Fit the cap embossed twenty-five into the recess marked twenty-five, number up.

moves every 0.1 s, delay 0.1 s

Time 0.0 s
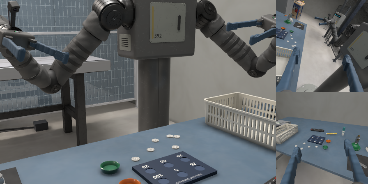C514 R441520438577527442444485418124e411556536 L590507511406521475469468590124e644550589

hold
R506504499501500501500
R515509498503499502500
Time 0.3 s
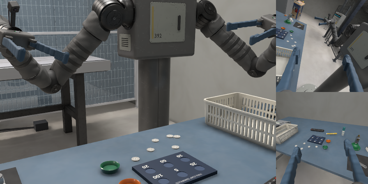C514 R441520438577528442444485418124e411556536 L590507511406521475469468590124e644550589

R528518497505499505500
R541526495508498507500
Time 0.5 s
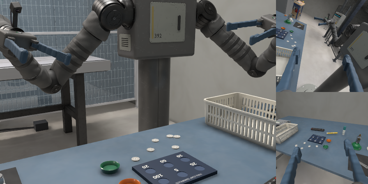C514 R444523437577530443445486418124e411557536 L590507511406521475469468590124e644550589

R551532494509497509500
R557535494510497509500e502501489
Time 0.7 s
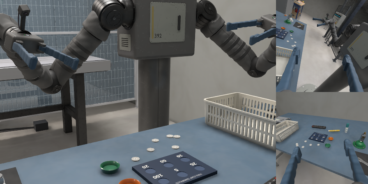C514 R452527436576537446447487416124e411556535 L590507511406521475469468590124e644550589

R559536494510497510500e502500484
R559536494511497510500e502499480
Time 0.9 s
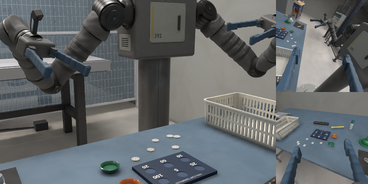C514 R461533435575543450449490415124e411557533 L590507511406521475469468590124e644550588

R559536494511497510500
R558536494511497510500
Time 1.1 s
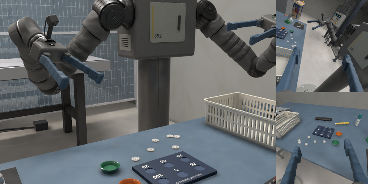C514 R471539434573550454451492413124e411556529 L590508511406521475469468590124e644550588

R559537494511497510500
R558537494510497510500
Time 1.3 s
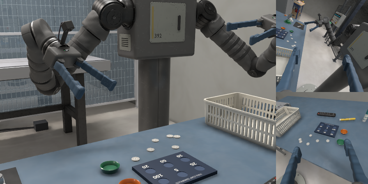C514 R480545432571557458452495412124e411555525 L590507511406521475469468590124e644550588

R552533495509498509500e506494463
R542527496507498507500e508496468
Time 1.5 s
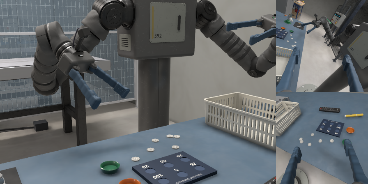C514 R489550431569562463454498411124e411554518 L590508511406521475469468590124e644550588

R529518497505499505500
R516510498
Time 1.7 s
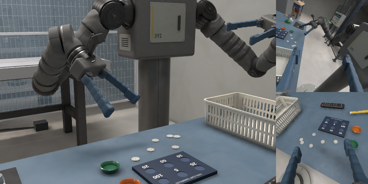C514 R494554431567566466455499411124e413554514 L590508511406521475469468590124e644550588

hold
hold
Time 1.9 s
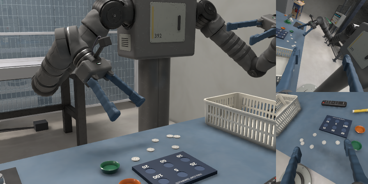C514 R496555430566567466455500411124e413553513 L590508511406521475469468590124e644550588

hold
hold
R510503503500500500460
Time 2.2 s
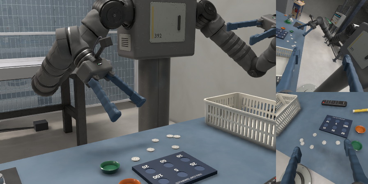C514 R496555430566567466455500411124e413553513 L590507511406521475469468590124e644550589

R521507508500500500460
R536513514500500500460
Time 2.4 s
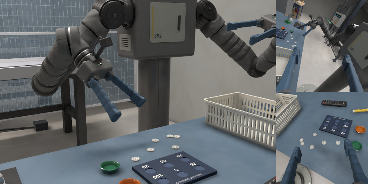C514 R497555431566567466455500411124e414554512 L590507511406521475469468590124e644550589

R548517519500501500500e522517499
R556521522e528521499
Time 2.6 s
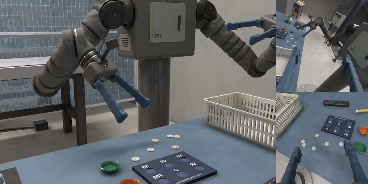C514 R503557433566567466455500411120e416556512 L590508511406521475469468590124e644550588

R559523523500501499460e533523500
R559528523500501499460e534524503
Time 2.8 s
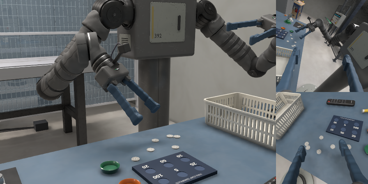C514 R512561436566567466454500411081e421560511 L590508511406521475469468590124e644550588

R555531522500500499460e534524507
R544530517500500500476
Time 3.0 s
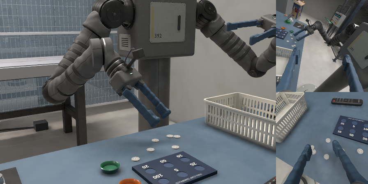C514 R521565439566567466454500411035e427563512 L590508511406521475469468590124e644550588

R530527512
R517519507
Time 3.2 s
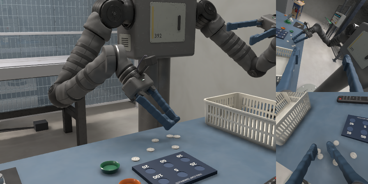C514 R528570442566567466454500411024e431566513 L590508511406521475469468590124e644550588

hold
hold
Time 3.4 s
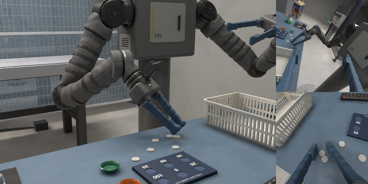C514 R531573443566567466454500411024e432567514 L590508511406521475469468590124e644550588

hold
hold
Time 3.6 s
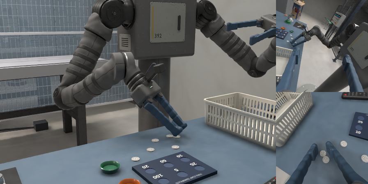C514 R531574443566567466454500411024e432567515 L590507511406521475469468590124e644550589

hold
R500502500
R500504500
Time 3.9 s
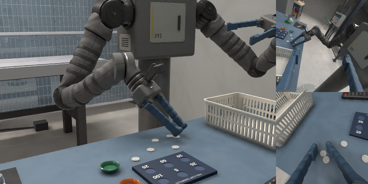C514 R532574443566567466454500411024e432567515 L590508511406521475469468590124e644550589

R500505500
R500506500
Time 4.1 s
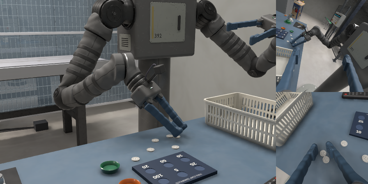C514 R532575443566567466454500411024e432567515 L590508511406521475469468590124e644550589

R500506500
R500506500
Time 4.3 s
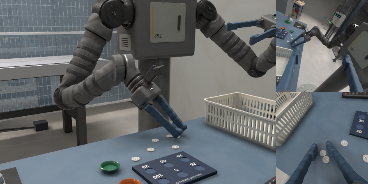C514 R532576443566567466454500411024e432567516 L590508511406521475469468590124e644550589

R500506500
R500506500
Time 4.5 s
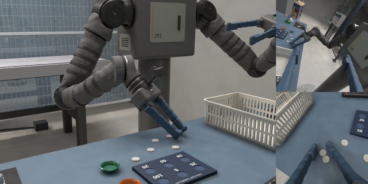C514 R532576443566567466454500411024e432568516 L590508511406521475469468590124e644550589

R500500500
hold
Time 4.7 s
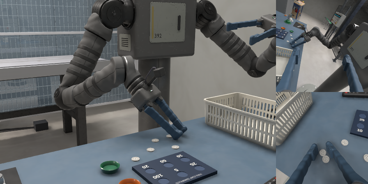C514 R532577443566567465454500411024e432568516 L590507511406521475469468590124e644550589

hold
hold
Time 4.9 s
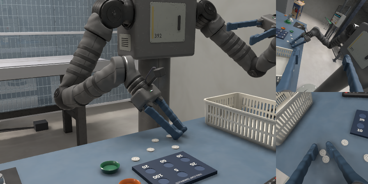C514 R532576443566567466454500411024e432568516 L590508511406521475469468590124e644550589

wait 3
R500500502
R500500504
R501501506
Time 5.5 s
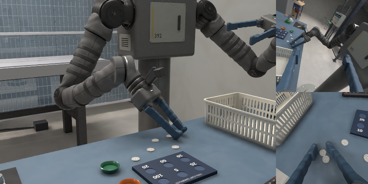C514 R532576443566567466454500411024e432568516 L590508511406521475469468590124e644550589

R502501507
R504501508
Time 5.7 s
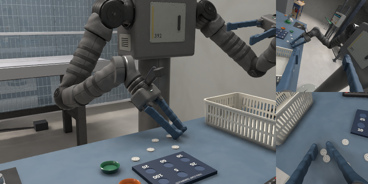C514 R532576444566567465454500411024e432568517 L590508511406521475469468590124e644550589

R504501509
R504501509
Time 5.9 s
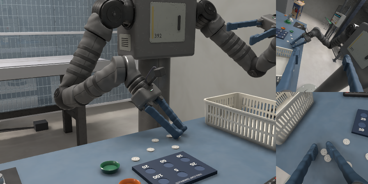C514 R532576445566567466454500411024e432568517 L590507511406521475469468590124e644550589

R504501509e496498501
R504501508e492495498
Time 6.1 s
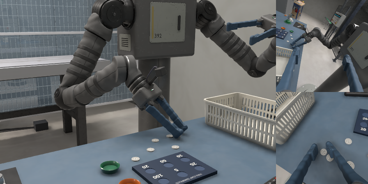C514 R533577446566567465454500411024e432568518 L590507511406521475469468590124e644550589

R503501507e490494496
R503501505e492495497
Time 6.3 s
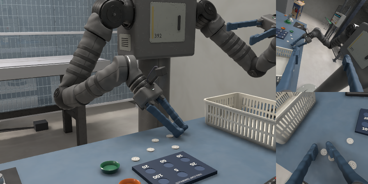C514 R533577447566567465454500411023e430567517 L590507511406521475469468590124e644550589

hold
hold
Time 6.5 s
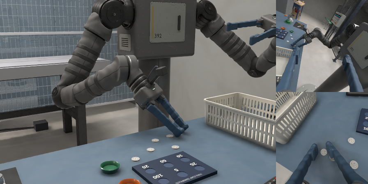C514 R534576448566567465454500411023e429566517 L590507511406521475469468590124e644550589

hold
hold
